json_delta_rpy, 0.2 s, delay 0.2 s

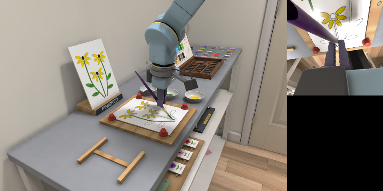R 548 180 70, 7 -1 -100, 0 -100 1, 7. Camera 304 664 355, 48 -76 -44, -86 -51 -5

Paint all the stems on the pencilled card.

{"arm": {"position": {"x": 9.5, "y": -0.6, "z": -0.1}, "grip": 0.00}}
